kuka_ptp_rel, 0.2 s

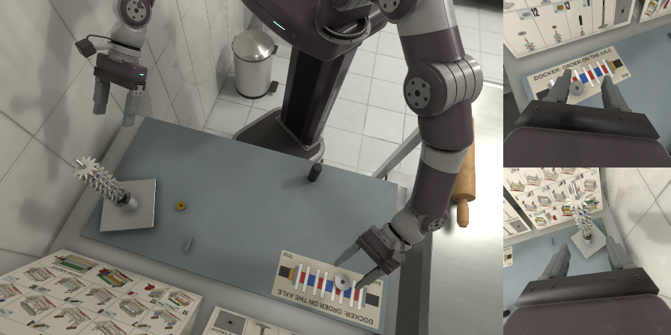R joints -21 11 89 25 34 10 141, 603 40 302, 65 35 -67, 47 -88 1, 67. L joints 73 64 43 44 81 46 41, 359 625 106, 75 2 -66, 3 -100 0, 57. Torso joints 820. Base. Camera 593 533 849, -26 -33 -91, -80 61 1

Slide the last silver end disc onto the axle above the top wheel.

R: PTP_REL {A1 0.05, A2 0.07, A3 0.05, A4 -0.15, A5 0.07, A6 0.07, A7 -0.09}
L: PTP_REL {A1 0.95, A2 5.85, A3 -3.59, A4 -3.51, A5 -1.81, A6 0.05, A7 1.87}
